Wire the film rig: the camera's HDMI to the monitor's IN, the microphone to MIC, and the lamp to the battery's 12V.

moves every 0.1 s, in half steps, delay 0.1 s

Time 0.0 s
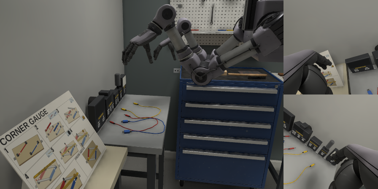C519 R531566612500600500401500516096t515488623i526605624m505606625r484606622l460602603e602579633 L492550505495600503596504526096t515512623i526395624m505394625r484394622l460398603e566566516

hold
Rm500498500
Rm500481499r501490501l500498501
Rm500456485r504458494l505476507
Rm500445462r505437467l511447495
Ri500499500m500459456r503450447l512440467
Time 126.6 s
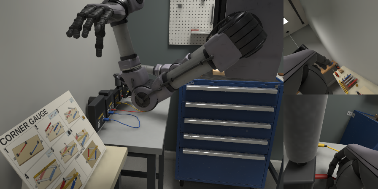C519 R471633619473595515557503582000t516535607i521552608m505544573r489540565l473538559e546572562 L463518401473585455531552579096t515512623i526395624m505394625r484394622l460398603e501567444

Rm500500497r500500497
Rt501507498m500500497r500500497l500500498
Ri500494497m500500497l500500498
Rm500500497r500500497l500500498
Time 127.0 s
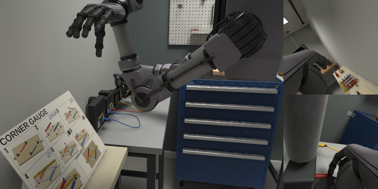C519 R471633619473595515557503582000t516536608i521552608m505544569r489540562l473538556e546572562 L463518401473585455531552579096t515512623i526395624m505394625r484394622l460398603e501567444

Rt501507497m500500497l500501498
Rt501508497i499493497m500500497r500501497l500501498
Rt501510496i499491495m500500497l500501498
R496500500t503516491i499485490m500501498r500501499
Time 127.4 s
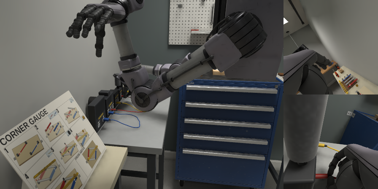C519 R471632619473595515557503582000t515536608i521551609m505544566r488540558l473538553e546572562 L463518401473585455531552579096t515512623i526395624m505394625r484394622l460398603e501567444

R492498499t504520488i499482486r500501499l500501499
R488498499t504520488m500501499l500501499
R486498498500500500500t505520488i499482486r500501499
R482496498r500501499l500501499
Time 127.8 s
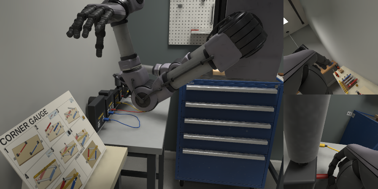C519 R471633619473595515558503582000t514538607i521551609m505545563r488542557l472540552e545570562 L463519401473585455532552579096t515512623i526395624m505394625r484394622l460398603e501567444

R478494497
Rt505519489
hold
hold
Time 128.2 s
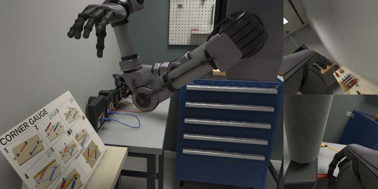C519 R471633619474595516558503581000t514539607i521551609m505545563r488543556l472540551e544569562 L464519401473585455532552579096t515512623i526395624m505394625r484394622l460398603e501567444

R476494497
R472494498
R470492498
R474492497
R474492497
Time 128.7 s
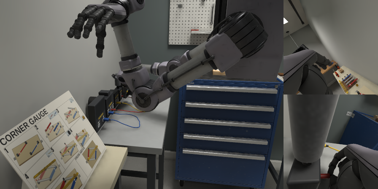C519 R470633620474595516558503581000t511541606i521552609m505545563r488543556l472540551e542567562 L464519401473585455532552579096t515512623i526395624m505394625r484394622l460398603e501567444

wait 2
Rt508520488i498478482
Rt509523485i498475478
R472492497t509524484i498474477
R470492496
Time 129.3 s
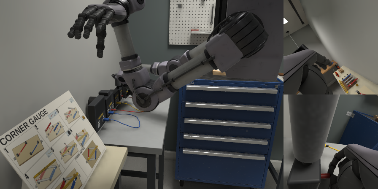C519 R470633619474595516559503581000t511542606i521552609m505545563r488543556l472540551e541567562 L464519401473585455532552579096t515512623i526395624m505394625r484394622l460398603e501567444

R470492496
R468492496
hold
hold
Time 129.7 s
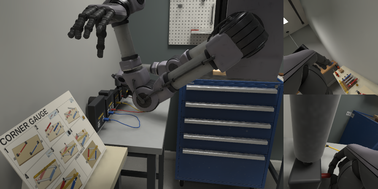C519 R469633619474595516559502581000t510543605i521553609m505545563r488543556l472540551e541566562 L464519401473585455532552579096t515512623i526395624m505394625r484394622l460398603e501567444

R466490498
R464490497
R462488497
R460488497
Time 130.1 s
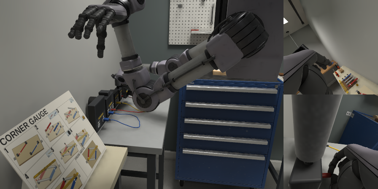C519 R469633619475595516559502581000t510543605i521553609m505545563r488543556l472540551e540564562 L464519401473585455532552579096t515512623i526395624m505394625r484394622l460398603e501567444

hold
hold
hold
R472490495
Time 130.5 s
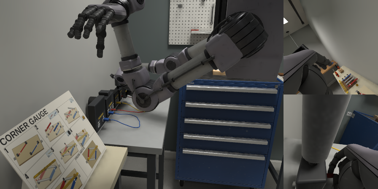C519 R467632620474595516559502581000t506545604i521553609m505545563r488543556l472540551e538563562 L464519401473585455532552579096t515512623i526395624m505394625r484394622l460398603e501567444

R474492495
R490496497
R504500499
R506502499
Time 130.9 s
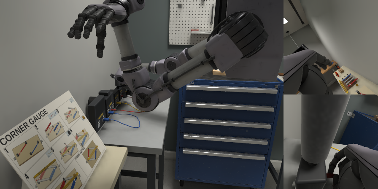C519 R468632620473595516558503581000t507545605i521553610m505545563r488543556l472540551e541567562 L463519401473585455531552579096t515512623i526395624m505394625r484394622l460398603e501567444

hold
hold
Rt512521485
Rt510515490i498479483m500499502r500499502l500499502
R502504498t508501498i499494494m500500506r500499505l501498505
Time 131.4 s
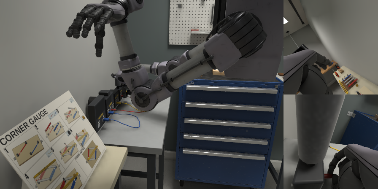C519 R468632620473595516558503581000t507544605i521553610m505545563r488543556l472540551e542568562 L463518401473585455531552579096t515512623i526395624m505394625r484394622l460398603e501567444

Rt506491502i501506499m500499510r500496507l500499506
Rt506490503i501508500m500499508r500498507l500499505
Rt506491503i501509501m500499505r500499505l500499504
Rt506493503i500505501m500500502r500501503
